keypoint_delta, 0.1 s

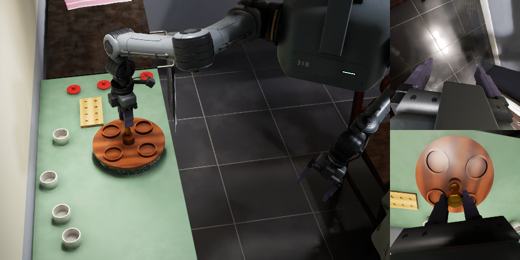R -218 1185 1335, 0 100 0, 47 0 -88, 33. L 396 1404 1241, -45 89 -12, -82 -35 46, 94. Base. Camera 2193, 0 68 74, 100 0 0

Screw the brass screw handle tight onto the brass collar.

R500500500508500498492500504 L500500500 B500500500
